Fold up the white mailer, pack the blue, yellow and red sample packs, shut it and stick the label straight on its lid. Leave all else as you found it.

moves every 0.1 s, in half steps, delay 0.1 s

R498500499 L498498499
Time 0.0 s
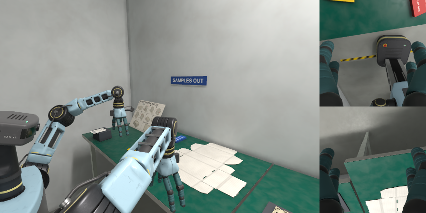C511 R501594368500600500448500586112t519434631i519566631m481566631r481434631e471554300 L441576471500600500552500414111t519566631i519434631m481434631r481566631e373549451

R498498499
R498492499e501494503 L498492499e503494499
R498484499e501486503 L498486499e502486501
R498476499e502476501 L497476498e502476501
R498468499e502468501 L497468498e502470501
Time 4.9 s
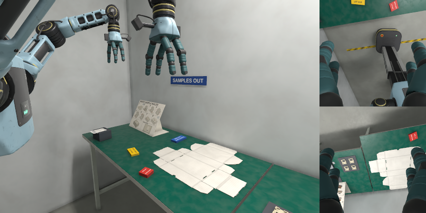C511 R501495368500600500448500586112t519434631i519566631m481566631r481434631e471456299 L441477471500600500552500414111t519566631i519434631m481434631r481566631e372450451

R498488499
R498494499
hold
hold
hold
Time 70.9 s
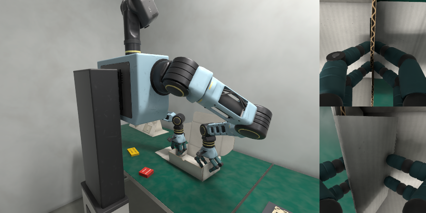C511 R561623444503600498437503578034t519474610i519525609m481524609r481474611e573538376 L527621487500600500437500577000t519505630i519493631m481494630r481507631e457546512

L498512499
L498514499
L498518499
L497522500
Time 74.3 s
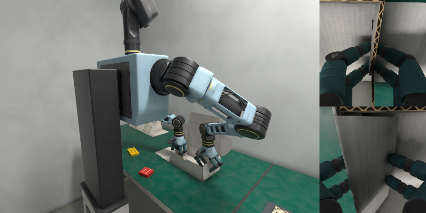C511 R561623444503600497438504578039t519472612i519528612m481526610r481473612e572538377 L527624486502600501437500577000t517504630i519492630m481494630r481506630e457547511

Ri500501500m500503500r500505498
hold
Ri500501499
L497514508
L497512508
L497510508
hold
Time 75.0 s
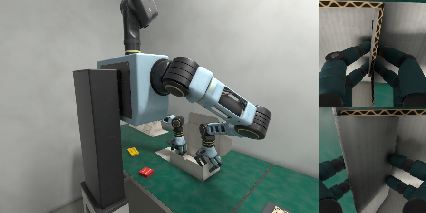C511 R561623444503600497438504578039t519472613i519527611m481526610r481473612e572538377 L527624486503600501437501577000t517504630i519492630m481494630r481506630e457547511

Rm500504500r500505498
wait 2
R499502502t500502499i500497499m500498499r500503498 L498508506
R503506500498498499500t500504499i500494498m500494498r500505498 L498506506
R506506495t500505498i500492497m500492497r500507497
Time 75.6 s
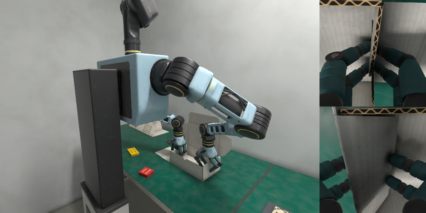C511 R561623444503600497438504578039t519472613i519527611m481526611r481473612e572538377 L527624486503600501437501577000t517505630i519492630m481494630r481506630e457547511

R509506494497498498500t500503499i500494498m500494498
R512504491t500502498i500497498m500498498r500504498 L498508506
R513504492t500500499i500501499m500501499r500501499
Rt500499500i500501500m500502500r500499500
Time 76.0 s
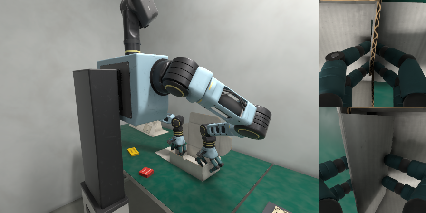C511 R562623443504600496437505578029t519476611i519522609m481521609r481477610e573538376 L527624486503600501437501577000t517505630i519492630m481494630r481506630e457547511

Rt500497501i500506502m500507503r500495501
Rt500497501i500506503m500507504
R501502498i500506503m500507504
hold
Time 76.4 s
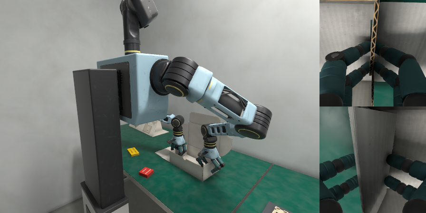C511 R563624442504600496437506577037t519474611i519527611m481527611r481474611e573538376 L527624486503600501437501577000t518505630i519492630m481494630r481507630e457547511

R499500502 L500500500500500500500
hold
hold
Ri500501500 L499504502
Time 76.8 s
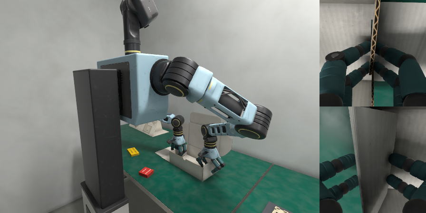C511 R563624442504600496437506577039t519473611i519528612m481528613r481473611e573538376 L527623486503600501437501577000t518505630i519492630m481494630r481507630e457547511

Rm500501500
Ri500501499m500501499
R500500497 L500508503
R501498496i500500499m500500499 L502514504500500503500
R499496494502500501500 L504516505
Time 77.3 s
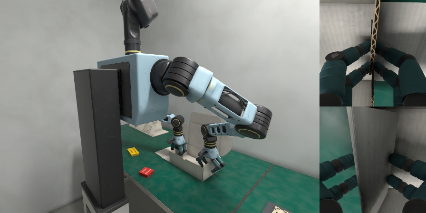C511 R563624442504600496437506577039t519473611i519528612m481528612r481473611e573538376 L527623486503600501437501577000t518505630i519492630m481494630r481507630e456547511

Ri500500499m500500499
hold
Rm500500499
R502502501i500500499
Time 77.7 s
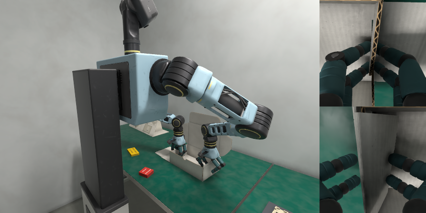C511 R563623442504600496437505578038t519473611i519527612m481527611r481473611e573538375 L527624486502600501437500577000t518505630i519492630m481494630r481507630e457547511

hold
R503508500
R506526495498498499500
R510538490t500503498r500503499
R507534490r500503498
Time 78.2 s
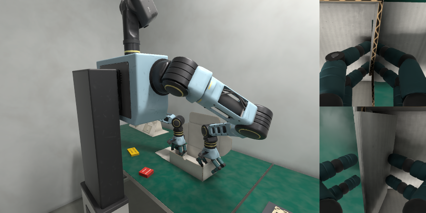C511 R563624441504600496437505577037t519473611i519527611m481527611r481473611e573538375 L527624486502600502437500577000t518505630i519492630m481494630r481507630e457547511

hold
R502510497t500503499i500501501r500503499
Rt500505500r500505500
Rt500505500r500505500
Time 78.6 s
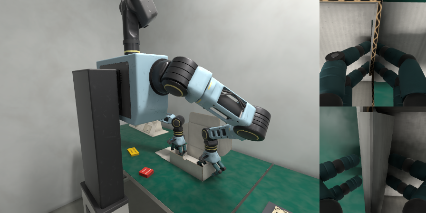C511 R564628441504600496436506577034t519476609i519526611m481527611r481476609e572539375 L527624486502600501437500577000t518505630i519492630m481494630r481507630e457547511

R504504498t500505500r500505500
Rt500505500r500505500
Rt500505500r500505500
Rt500505500r500505500
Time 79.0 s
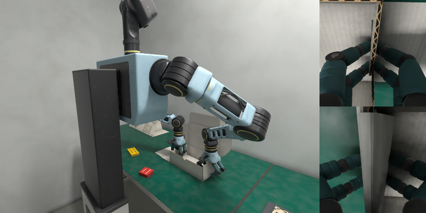C511 R564628440504600496436506577028t519483609i519527611m481527611r481483609e572539375 L527624486502600501437500577000t518505630i519492630m481494630r481507630e457547511

Rt500505500r500505500
Rt500505500r500505500
Rt500505500r500505500
Rt500505500r500505500
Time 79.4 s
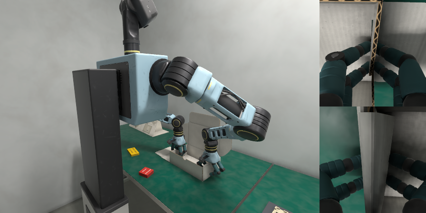C511 R564628440504600496436506577022t519489609i519527612m481527611r481488609e572539375 L527624486502600501437500577000t518505630i519492630m481494630r481507630e457547511

Rt500501500r500505500
Rt500502498i500495498m500495498r500503497
Rt500505495i500487494m500488494r500508493
Rt500509492i500481489m500482489r500512488
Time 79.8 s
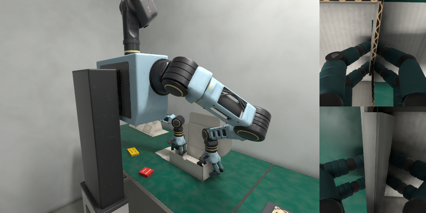C511 R564628440504600496436506577019t519492609i519527611m481526611r481491609e572539375 L527624486502600502437500577000t518505630i519492630m481494630r481507630e457547511

Ri500482490m500482490r500513489
Rt500506495i500485492m500486492r500511492
Rt500504497i500488493m500489493r500508494
Rt500504498m500490494r500508495 L500512507
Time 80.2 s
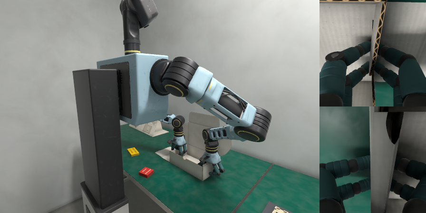C511 R564629440504600496437506577007t519496605i519519609m481519608r481496605e572539375 L527624486502600502437500578000t518505630i519492630m481494630r481507630e457547511

hold
hold
R500508500494500495500t500503499i500491494m500492494r500506496
R503516500489500492500t500501500i500494496m500494496r500504498
R503520500487500490500t500500501i500496497m500496497r500502499
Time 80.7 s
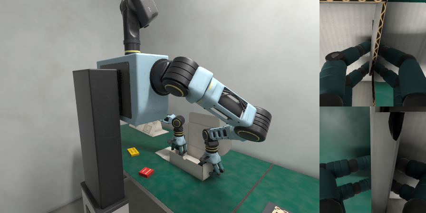C511 R564629440505600495437506577008t519496605i519519609m481519609r481495605e572539375 L527624486502600502437500578000t518505630i519492630m481494630r481507630e457547511

R503522500489500492500t500499502i500498498m500498499r500501501
R500526500i500500499m500500499r500499502
R500526500492500494500t500499500r500500501
R500524500t500501499i500498497m500498497r500502499
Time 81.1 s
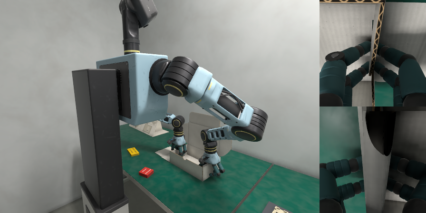C511 R565630439508599491437512577008t519495607i519519609m481519608r481496606e571540378 L527624486502600502437500577000t517505630i519492630m481494630r481507630e458547511

R500522500494500495500t500504499i500498498m500498498r500505499
Ri500499498
Rt500503500i500499499m500499499r500504499
Rr500503499
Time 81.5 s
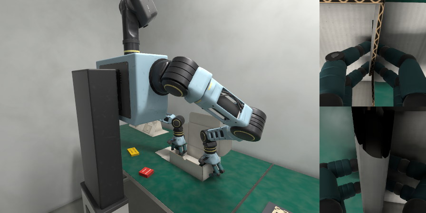C511 R565630439509599489437514577006t519497607i519520608m481519607r481497607e571541379 L527624486502600502437500577000t517505630i519492630m481494630r481507630e458547511

hold
R499518504497500498500t500501500i500499500m500499500r500501500
R496508509498500499500t500500499i500500499m500499500r500500499
R492488514502500501500t500498500i500502500m500502500r500498500
R492460517502500504500t500496499i500504500m500504500r500496499
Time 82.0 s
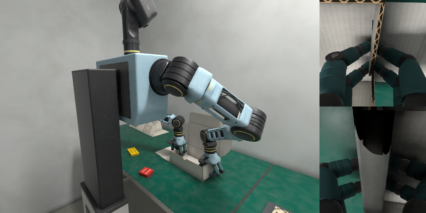C511 R565630439509599490437514577007t519497608i519520608m481519607r481496607e571541379 L527624486502600502437500577000t517505630i519492630m481494630r481507630e458547511

R490444520502500504500t500499499i500502500m500502499r500499499
R490444520504500505500t500498499i500503501m500503500r500499499
R491468516t500482501i500514512m500514512r500481501
R493496512503500502500t500470511i500522523m500522524r500463512
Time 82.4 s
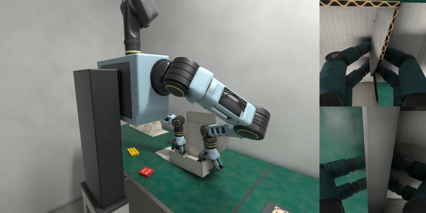C511 R564623442506600493437510577015t519492608i519523608m481522607r481491608e573538377 L528624486502600501437500577000t517505630i519492630m481495630r481507630e457547511

R497518508t500452519i500537521m500537522r500446519
R498530503t500456518i500529514m500534513r500449516
R497528500t500469511i500523504r500472511
R498520499t500488504i500512500r500492504
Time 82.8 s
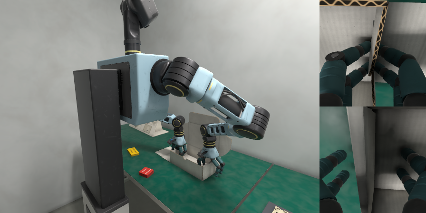C511 R563624443505600494437508577099t519441628i519556632m481558631r481438628e572539377 L528624486502600502437500577000t517505630i519492630m481495630r481507630e458547511

Rt500497502i500512499m500505500r500500503
Ri500513497
Ri500513496
Ri500514495
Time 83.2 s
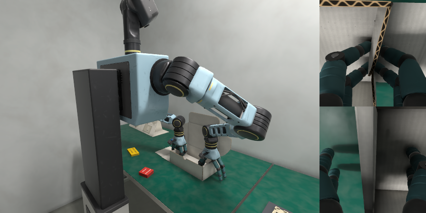C511 R564625442503600496437505577109t519434631i519559633m481566631r481434631e572539376 L528624486502600502437500577000t517505630i519492630m481495630r481507630e458547511

Ri500513495 Lt501481489i500530480m500529480r500470480
Ri500510496m500499500 Lt501488494i500521488m500520488r500480488
Lt501511504i500497503m500494503r500504503
Ri500502499 Lt501541506i500462506m500460506r500539506
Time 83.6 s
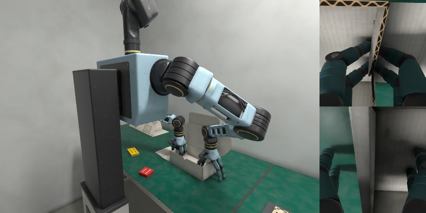C511 R564625443504600497437505577112t519434631i519573629m481566631r481434631e572539376 L528624486502600502437500577000t517505630i519492630m481494630r481507630e458547511

Ri500499501 Lt501551504i500447502m500450504r500553503
Ri500494503 Lt501548499i500449499r500545501
Ri500493503 Lt500529495i500460495m500466494r500533494
Ri500492503 Lt500515496i500470492
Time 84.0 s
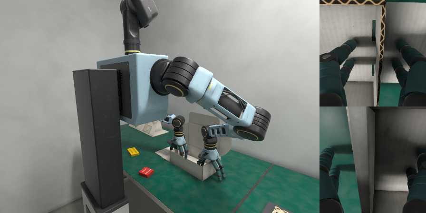C511 R563625443504600497437505577112t519434631i519572629m481565631r481434631e572539376 L527625487502600501437500577089t518556634i519450636m481449636r481553635e458548511

Ri500492502m500501500 Li500480493m500487496
Ri500492502 Li500490496m500494498
Ri500492502 L499496502i500501500
R498516499m500502500 L499474502i500506502
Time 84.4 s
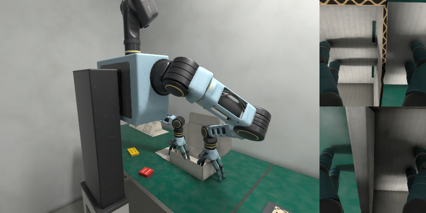C511 R563625443504600497437505577112t519434631i519568630m481565631r481434631e572539376 L527625487502600502437500577111t518566631i519428629m481434631r481565631e458548510

R498518499i500493503 L499446502r500501500
L499426502
L498416506
L481406526
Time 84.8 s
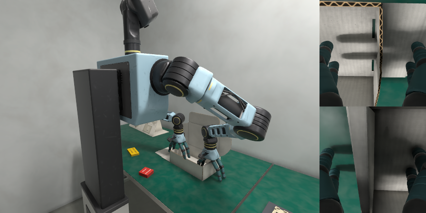C511 R563625443504600498437504577112t519434631i519567630m481565631r481434631e572539376 L527618487502600502437500577111t518566631i519433631m481434631r481566631e457546512

Rm500502500 L457398553500500503500
Ri500493503 L431414585
L411444608501500506500
R497518500m500502499 L397476623501500506500
